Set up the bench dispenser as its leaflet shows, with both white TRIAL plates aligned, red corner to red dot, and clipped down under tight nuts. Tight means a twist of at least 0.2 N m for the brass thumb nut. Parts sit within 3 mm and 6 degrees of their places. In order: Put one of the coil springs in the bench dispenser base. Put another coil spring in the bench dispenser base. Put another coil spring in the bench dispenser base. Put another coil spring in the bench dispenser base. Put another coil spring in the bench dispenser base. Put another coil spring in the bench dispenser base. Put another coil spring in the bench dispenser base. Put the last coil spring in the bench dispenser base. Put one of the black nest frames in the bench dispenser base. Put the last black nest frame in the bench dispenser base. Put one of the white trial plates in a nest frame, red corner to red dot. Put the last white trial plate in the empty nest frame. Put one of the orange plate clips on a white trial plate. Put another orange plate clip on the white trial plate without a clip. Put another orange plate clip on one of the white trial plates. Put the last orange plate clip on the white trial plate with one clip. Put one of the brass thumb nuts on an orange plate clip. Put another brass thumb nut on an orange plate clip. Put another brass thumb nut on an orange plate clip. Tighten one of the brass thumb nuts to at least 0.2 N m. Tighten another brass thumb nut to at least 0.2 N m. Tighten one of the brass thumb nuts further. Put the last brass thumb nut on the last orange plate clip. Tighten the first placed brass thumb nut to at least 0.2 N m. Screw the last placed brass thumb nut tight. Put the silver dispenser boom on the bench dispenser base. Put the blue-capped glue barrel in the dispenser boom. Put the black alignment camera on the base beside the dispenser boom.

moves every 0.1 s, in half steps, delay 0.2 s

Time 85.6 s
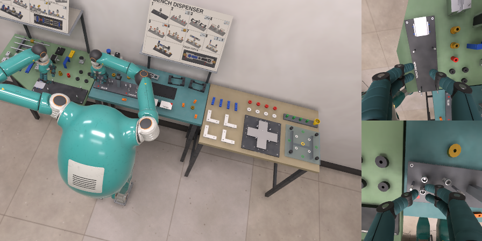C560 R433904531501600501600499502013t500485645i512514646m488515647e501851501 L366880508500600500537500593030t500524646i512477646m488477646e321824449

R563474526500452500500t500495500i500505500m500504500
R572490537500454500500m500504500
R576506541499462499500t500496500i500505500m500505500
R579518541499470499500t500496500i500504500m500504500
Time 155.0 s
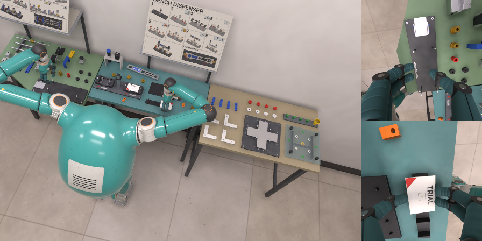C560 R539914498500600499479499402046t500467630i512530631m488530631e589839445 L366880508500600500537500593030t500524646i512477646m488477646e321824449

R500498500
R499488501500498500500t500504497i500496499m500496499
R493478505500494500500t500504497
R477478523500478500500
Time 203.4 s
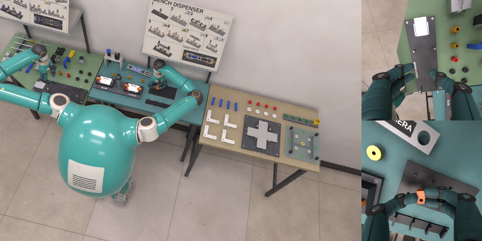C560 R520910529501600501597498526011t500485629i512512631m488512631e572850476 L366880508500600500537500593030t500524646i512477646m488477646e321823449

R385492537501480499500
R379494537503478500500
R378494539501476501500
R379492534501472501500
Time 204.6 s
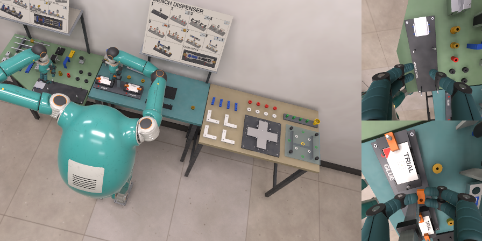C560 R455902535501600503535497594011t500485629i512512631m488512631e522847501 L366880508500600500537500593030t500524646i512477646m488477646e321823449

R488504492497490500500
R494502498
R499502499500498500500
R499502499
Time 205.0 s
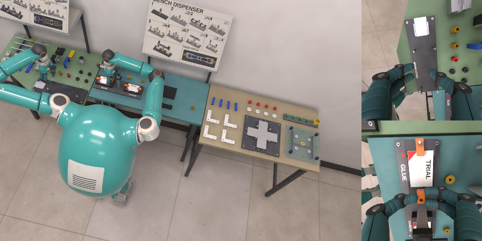C560 R450903531501600502517498599011t500485629i512512631m488512631e519848502 L366880508500600500537500593030t500524646i512477646m488477646e321823449

hold
hold
hold
R499504501497500500500
R499508504494500500500
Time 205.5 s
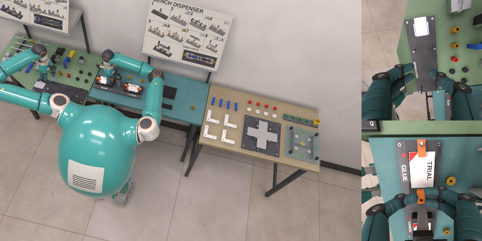C560 R449903530501600502516498599011t500485629i512512631m488512631e518848502 L366880508500600500537500593030t500524646i512477646m488477646e321823448

R499512504
R499512501
R500508500
hold
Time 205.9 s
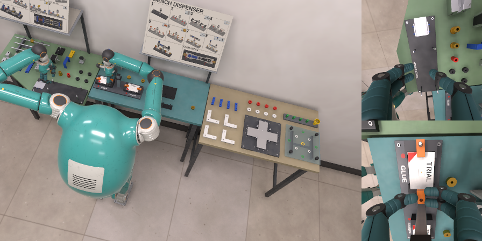C560 R449905531500600500516500599011t500485629i512512631m488512631e518849502 L366880508500600500537500593030t500524646i512477646m488477646e321823448

hold
hold
R500508500
R500516500
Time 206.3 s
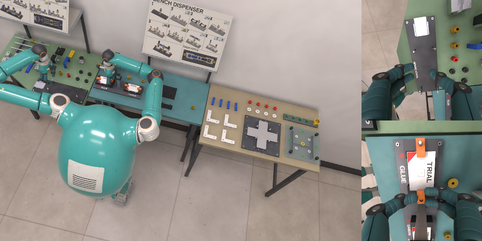C560 R449906531500600500516500599011t500485629i512512631m488512631e518850502 L366880508500600500537500593030t500524646i512477646m488477646e321823448

R500516500
R500512500t500502499
R500508500t500501500i500499500m500499500
Rt500499500i500501500m500501500
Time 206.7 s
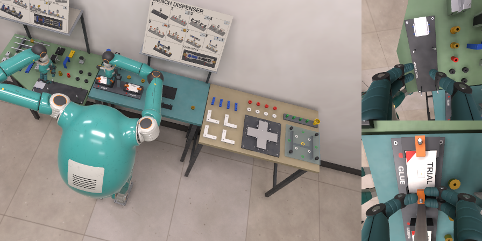C560 R449908531500600500516500599011t500485629i512512631m488512631e518851502 L366880508500600500537500593030t500524646i512477646m488477646e321823448

Rt500498500i500503500m500503500
Rt500496500i500504500m500504500
Rt500496500i500505500m500505500
Rt500496500
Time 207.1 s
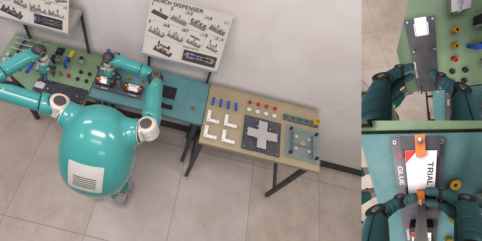C560 R449909531500600500516500599012t500484629i512513630m488513630e518851502 L366880508500600500537500593030t500524646i512477646m488477646e321823448

Rt500497500m500504501
R500500500i500503501
R500494500
R500484500t500501500
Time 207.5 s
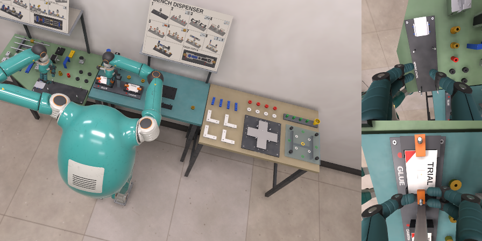C560 R449909531500600500516500599020t500479629i512517630m488517630e518851502 L366880508500600500537500593030t500524646i512477646m488477646e321823448

R500474500
R500470500i500499500
R500476500
R500484500
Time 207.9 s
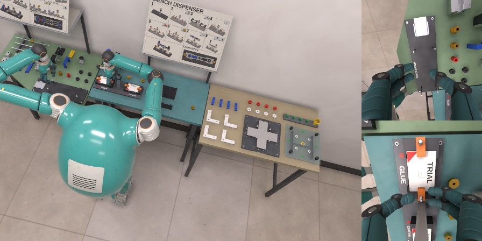C560 R449906531500600500516500599023t500479629i512519631m488519631e518850502 L366880508500600500537500593030t500524646i512477646m488477646e321823449

R500492500
hold
hold
Rt500500501i500501500
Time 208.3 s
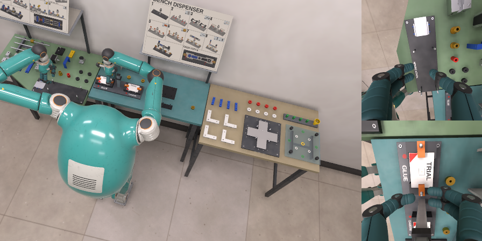C560 R449902531500600500516500599022t500480629i512518631m488519631e518847502 L366880508500600500537500593030t500524646i512477646m488477646e321823448

Rt500494507i500507506m500506506
Rt500479515i500524515m500523515
Rt500458517i500543517m500542517
Rt500454509i500547509m500547509
Rt500468502
Rt500483497i500516497m500516497
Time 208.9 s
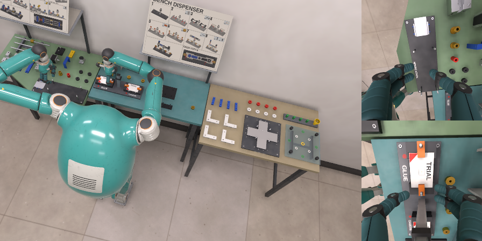C560 R449902531500600500516500599064t500459644i512541646m488541646e518847502 L366880508500600500537500593030t500524646i512477646m488477646e321823448

hold
Rt500497499
R500500503500502500500i500501500m500501500
R501498508500508500500
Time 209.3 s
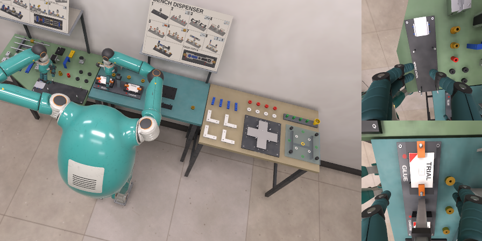C560 R449902531500600500516500599126t500426646i512573647m488573647e518847502 L366880508500600500537500593030t500524646i512477646m488477646e321823448

R499498513500514500500t500502500i500499500m500499500
R499498513500514500500t500505502i500496502m500496502
R499498510500510500500t500503500i500497500m500497500
R501498508500508500500t500505502i500496502m500496502
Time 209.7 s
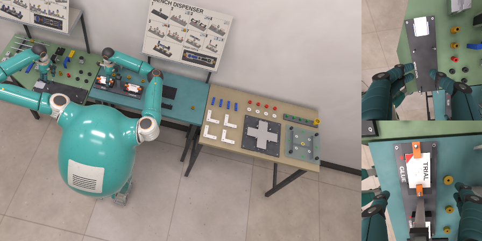C560 R449902532500600500522500598126t500425645i512574647m488574647e517847502 L366880508500600500537500593030t500524646i512477646m488477646e321823448

R502498507501508499500t500513504i500490503m500490503
R500500506501508499500t500503499i500497499m500497499
R499500507500508500500i500500498m500500498
R499498507501510501500t500497497i500502498m500502498
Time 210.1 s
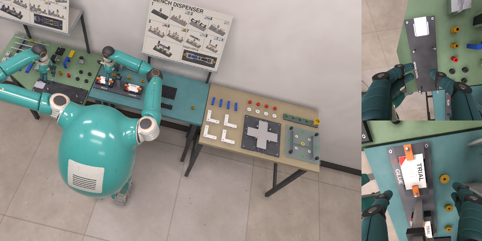C560 R450901534501600500529500596119t500432648i512569648m488568649e516847502 L366880508500600500537500593030t500524646i512477646m488477646e321823448

R501498508501510501500t500501499i500498499m500498499
R501500508500508500500t500503499
R499500507500508500500t500504500i500496500m500497500
R499498507500508500500t500504500i500496500m500496500
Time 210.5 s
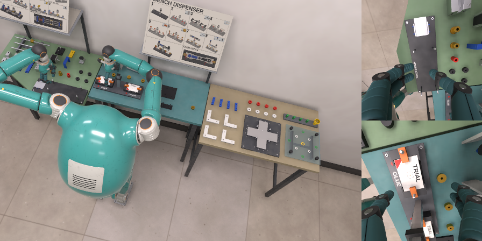C560 R450901536500600500536500593114t500434646i512565647m488565647e515847502 L366880508500600500537500593030t500524646i512477646m488477646e321823448

R501498508500508500500i500496500
R501500508500508500500i500496500m500496500
R502500507500508500500t500506500i500496500m500496500
R500500506500508500500t500502500i500496500
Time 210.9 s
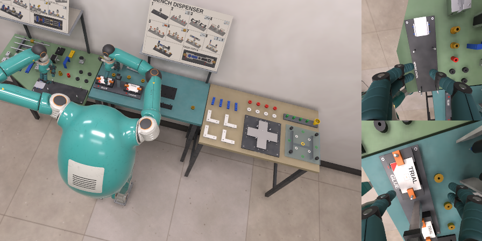C560 R449901538500600500541500591106t500438646i512561647m488561647e515847502 L366880508500600500537500593030t500524646i512477646m488477646e321823448

R499500507500508500500t500506500i500496500m500493500
R501500508500508500500t500507500i500496500m500496500
R501500508500508500500t500506500i500496500m500493500
R499500507500508500500t500506500i500496500m500496500
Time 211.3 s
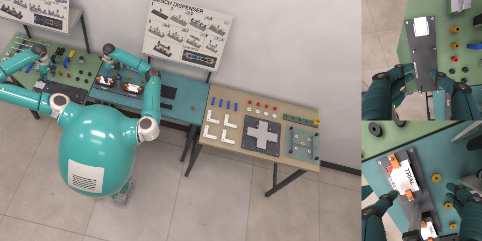C560 R449901539500600500547500588097t500442646i512557647m488557647e514847502 L366880508500600500537500593030t500524646i512477646m488477646e321823448

R499500507500508500500t500503500i500492500m500496500
R499500507500508500500t500505500i500496500m500496500
R501500508500508500500i500496500m500496500
R502500507501508499500t500506500i500495500m500496500
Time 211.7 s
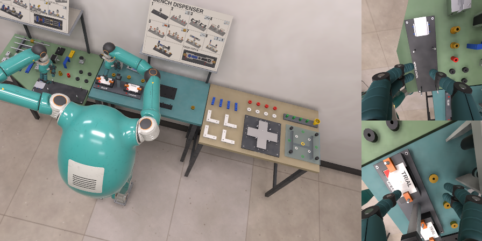C560 R450901541500600500552500585084t500450646i512551647m488551647e513846502 L366880508500600500537500593030t500524646i512477646m488477646e321823448

R500500506503508500500t500504500m500496500
R499502507501508501500t500506500i500495500m500496500
R501502508500510500500t500504500i500495500m500492500
R501502508500510500500t500504500i500495500m500495500
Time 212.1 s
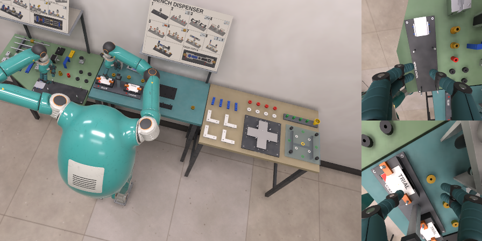C560 R450901543501600501557499582074t500455646i512546647m488546647e512846502 L366880508500600500537500593030t500524646i512477646m488477646e321823448

R501502508500508500500t500504500i500495500m500495500
R500504506500508500500t500504500i500495500m500495500
R500506506500508500500t500505500i500495500m500495500
R499506507500508500500t500505500i500495500m500495500
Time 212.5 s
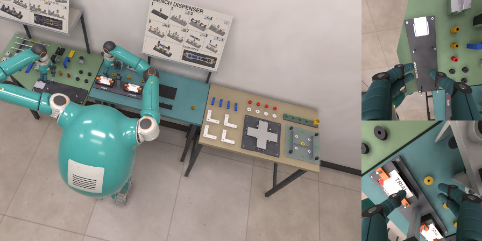C560 R450901545500600501563499578063t500460646i512540647m488540647e511846502 L366880508500600500537500593030t500524646i512477646m488477646e321823448

R499506507500508500500t500505500i500495500m500495500
R499506507500508500500t500505500i500495500m500495500
R501508508500508500500t500505500i500495500m500495500
R502508507500508500500t500505500i500495500m500494500
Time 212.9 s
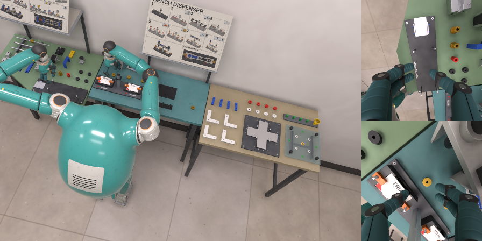C560 R450902546500600501568499574052t500466646i512535647m488535647e510847502 L366880508500600500537500593030t500524646i512477646m488477646e321823448

R502508507500508500500t500506500i500494500m500494500
R499508507500508500500t500505500i500494500m500494500
R499510507501508501500t500504500i500494500m500495500
R499512507501510501500t500505499i500496499m500496499
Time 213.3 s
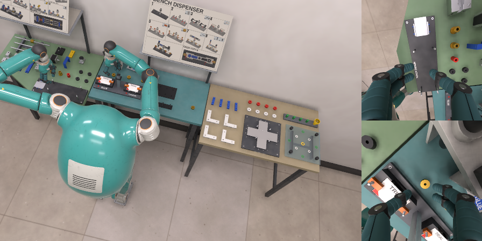C560 R450904548500600500572499569040t500472646i512529647m488528647e509848502 L366880508500600500537500593030t500524646i512477646m488477646e321823448

R501512508500510500500t500510497i500493498m500492498
R499510507500508500500t500500499i500499500m500499500
R499506504500506500500t500497501
R500502503
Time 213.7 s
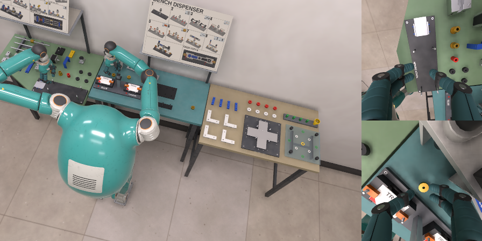C560 R450907549500600501577500564027t500479645i512523646m488522646e508849502 L366880508500600500537500593030t500524646i512477646m488477646e321823448

R501502501
hold
R500500500
hold
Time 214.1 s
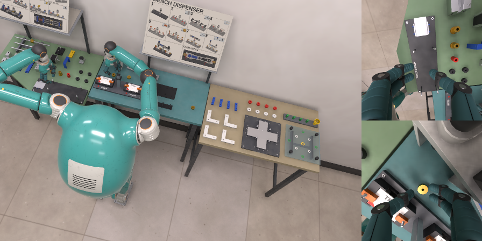C560 R450908550500600501579500562029t500476646i512523647m488523647e507850502 L366880508500600500537500593030t500524646i512477646m488477646e321823448

hold
R501512499501500499500
R503526500
R503528500
R501524499
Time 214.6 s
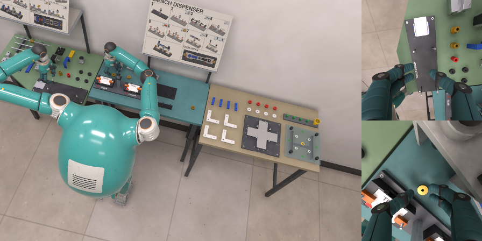C560 R450909550501600501579499562030t500476646i512523647m488523647e507850502 L366880508500600500537500593030t500524646i512477646m488477646e321823448

R500514500
hold
hold
Rt500504500i500496500m500496500
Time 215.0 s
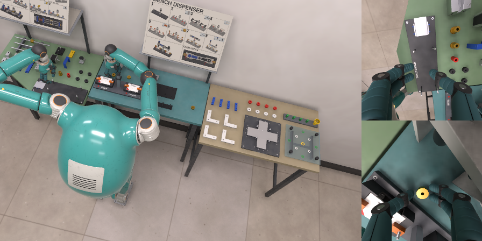C560 R450913550501600501579499562029t500476646i512523647m488523647e508853502 L366880508500600500537500593030t500524646i512477646m488477646e321823448

Rt500505500i500495500m500495500
Rt500505500i500495500m500495500
Rt500505500i500495500m500495500
Rt500511496i500492497m500492497
Rt500521491i500484494m500484494
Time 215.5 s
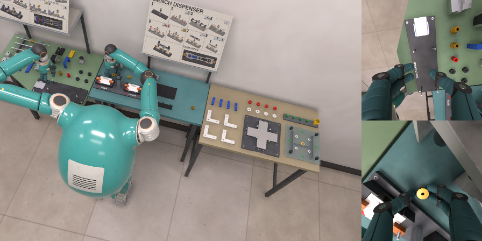C560 R450913550500600501578499562021t500480646i512518647m488519647e507853502 L366880508500600500537500593030t500524646i512477646m488477646e321823448

Rt500515494i500489496m500489496
R499494499t500513495i500491497
R496482496m500489496
R479462487
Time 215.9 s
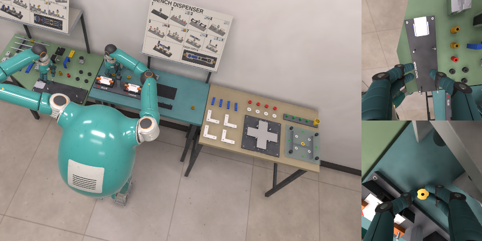C560 R450913550501600501579499562015t500484644i512515646m488516646e508853502 L366880508500600500537500593030t500524646i512477646m488477646e321823449

R459450474
R439446460
R428448452
R433462454
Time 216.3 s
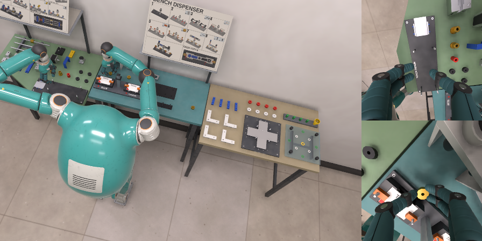C560 R444905546501600501579499562015t500484644i512515646m488516646e505849502 L366880508500600500537500593030t500524646i512477646m488477646e321823449

R445480462
R463494475
R476502484
R487506491
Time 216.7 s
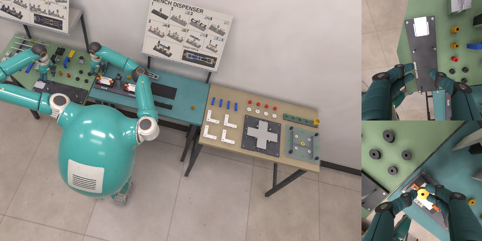C560 R430898537501600501579499562015t500484644i512515646m488516646e496844500 L366880508500600500537500593030t500524646i512477646m488477646e321823449

R493506496
R497502497
R499500499
R500500500
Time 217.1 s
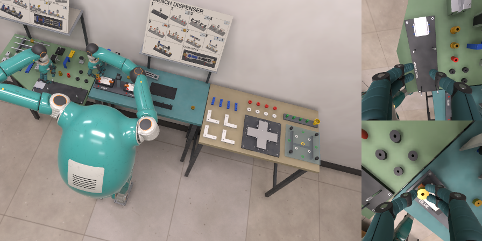C560 R427899535501600501579499562015t500484644i512515646m488516646e493844500 L366880508500600500537500593030t500524646i512477646m488477646e321823449

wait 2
R499506501
R499514501
R500516500
R500514500t500512496i500492497
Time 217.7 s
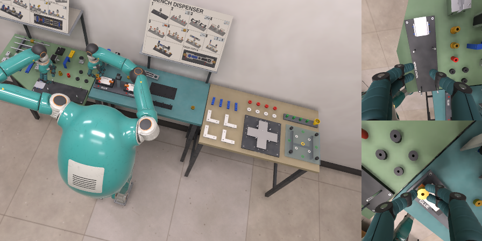C560 R427899535500600501579499562015t500484644i512515646m488516646e493845500 L366880508500600500537500593030t500524646i512477646m488477646e321823448

R500510500
hold
R499502501
Rt500511496i500494498m500490497
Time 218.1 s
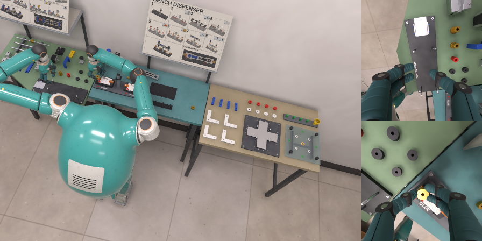C560 R427902535501600501579499562015t500483645i512514645m488516646e493846500 L366880508500600500537500593030t500524646i512477646m488477646e321823448

R499502501500508500500t500510496
R500502503500548500500i500495498m500491497
R500502503500592500500
R500502503500612500500
R500502503500614500500
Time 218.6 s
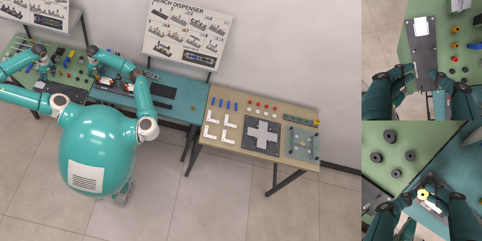C560 R427902535501600501587499549015t500483645i512514645m488516646e493846500 L366880508500600500537500593030t500524646i512477646m488477646e321823448

R499500504500614497500
R499500504497614495500
R499500504497616495500
R500498503497608495500t500507497m500491497
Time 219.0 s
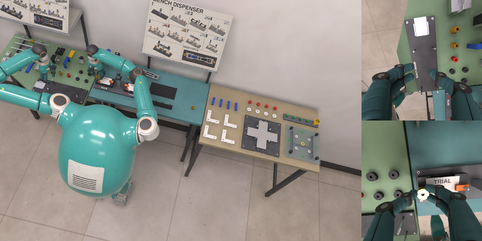C560 R427902536501600500594499466015t500484645i512515645m488517646e492846499 L366880508500600500537500593030t500524646i512477646m488477646e321823448

R500498503497566497500t500502499i500498499m500497499
R499498501499522499500t500499500i500501500m500501500
Rt500497500i500501500m500502500
Rt500497500i500502500m500502500
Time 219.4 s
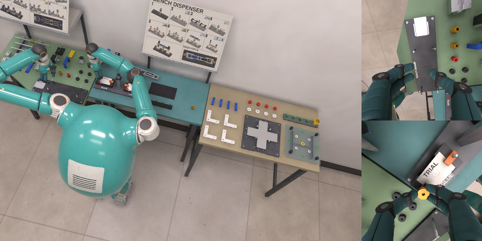C560 R428902536503600496548495413016t500484644i512516646m488518646e489846499 L366880508500600500537500593030t500524646i512477646m488477646e321823449

hold
R500498500
R500486500t500499500
R501474501500498500500i500500499
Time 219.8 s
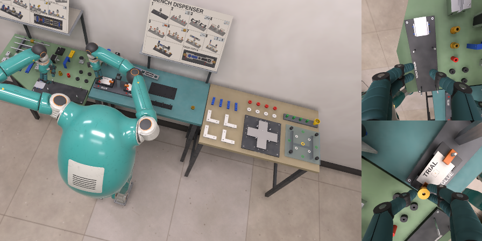C560 R428902536503600496547495412022t500481645i512519646m488521647e489846499 L366880508500600500537500593030t500524646i512477646m488477646e321823449

R517472507501484501500m500499499
R536476516500466503500t500498501i500502501m500501500
R561488527500442503500t500497501m500501500
R584502535502422504500i500503501
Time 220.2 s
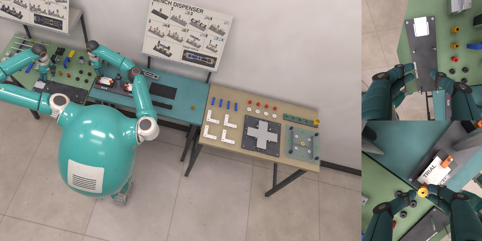C560 R430897537503600497555496417022t500480645i512519645m488520646e490843499 L366880508500600500537500593030t500524646i512477646m488477646e321823448

R599514537500412506500t500498500m500501500
R603522532502410504500t500498500i500502500m500502500
R602530524502414504500
R596534518501420501500m500501500
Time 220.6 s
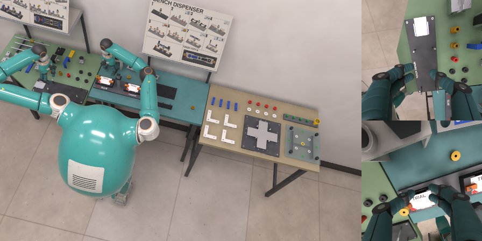C560 R449898544502600499592498462027t500477645i512522647m488522646e506844502 L366880508500600500537500593030t500524646i512477646m488477646e321823448

R582532513501434501500
R563526510501450501500
R544518507500466500500
R529512504499478499500
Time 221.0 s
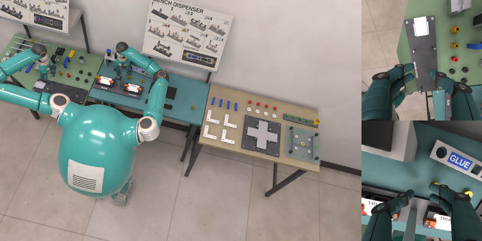C560 R469905548500600501599499516029t500476645i512522647m488523646e525848501 L366880508500600500537500593030t500524646i512477646m488477646e321823448

R514506502500488500500
R506504502500494500500
R504502501
R503500500500498500500
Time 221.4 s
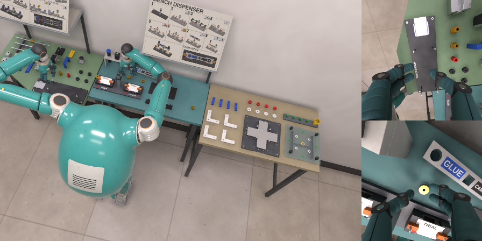C560 R474907549500600501595499530029t500476645i512522647m488523646e531850500 L366880508500600500537500593030t500524646i512477646m488477646e321823448

R500500500
hold
hold
hold
R503508497
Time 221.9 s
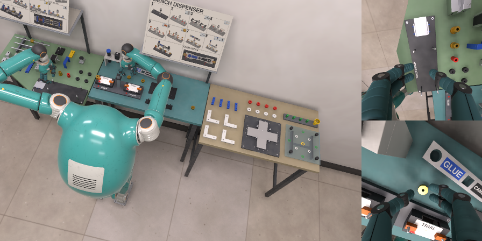C560 R475907549500600501595499532029t500476645i512522647m488523646e531850500 L366880508500600500537500593030t500524646i512477646m488477646e321823448

R502516494
R503522497
R501524499
R500522497
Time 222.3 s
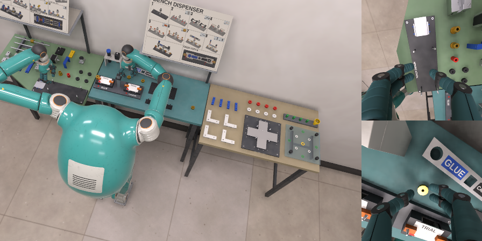C560 R475909548501600501595499532029t500476645i512522647m488523646e532851500 L366880508500600500537500593030t500524646i512477646m488477646e321823448

R501514499t500504500i500496500m500496500
R500508500t500505500i500495500m500495500
Rt500505500
Rt500505500i500495500m500495500
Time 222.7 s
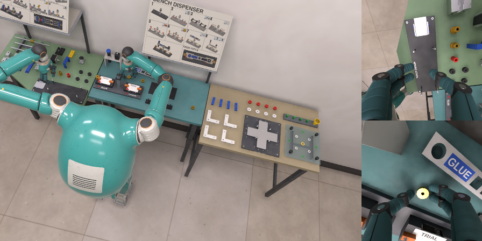C560 R475913548500600501595499532024t500479645i512520646m488520646e532853499 L366880508500600500537500593030t500524646i512477646m488477646e321823448

Rt500506498i500496499m500496499
Rt500515494i500489496m500489496
R500502500t500519491i500486494m500485494
R499492499t500516493i500487495m500486495
